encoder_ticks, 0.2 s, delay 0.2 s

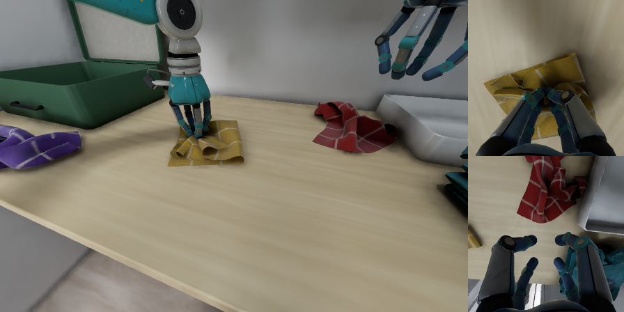R joints 96 66 -88 102 -76 81 19, 471 -262 966, 0 0 -100, -82 -57 0, 42, tips 0 -28 123, 28 0 123, 0 28 123, -28 0 123. L joints 86 33 -89 77 -88 73 94, 515 107 824, 0 0 -100, 85 53 0, 2, tips 0 6 124, 5 0 126, 0 -9 124, -10 0 125. Torso joints 404. Base. Head 2 36. Camera 165 3 1011, 81 3 -59, 4 -100 0
3143,2799,1046,3209,1181,2964,2264,42,0,-28,123,28,0,123,0,28,123,-28,0,123,3023,2418,1039,2928,1048,2878,3113,2,0,6,124,5,0,126,0,-9,124,-10,0,125,404,0,0,2048,2071,2457

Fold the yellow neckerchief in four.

3143,2799,1046,3209,1181,2964,2264,43,0,-28,123,28,0,123,0,28,123,-28,0,123,3046,2417,1051,2932,1063,2899,3120,0,0,-23,100,-36,0,84,0,31,86,31,0,86,404,0,0,2048,2071,2457
